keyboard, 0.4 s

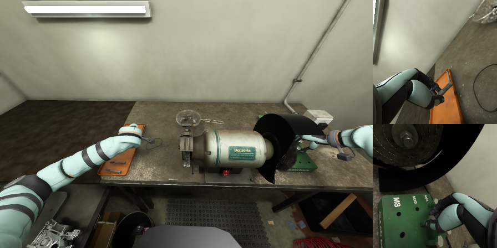R 509 465 337, 1 100 5, -50 -4 87, 10, tips 13 28 105, 18 50 105, 3 51 106. L -259 475 420, -26 94 22, 26 29 -92, 5, tips 13 -29 104, 18 -46 105, 4 -46 105. Base. Head 2 40. Camera 550, 0 68 73, 100 0 0

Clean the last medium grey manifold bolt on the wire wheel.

R> x10 L> d56 r13 s84 i13 q5 j7 x5
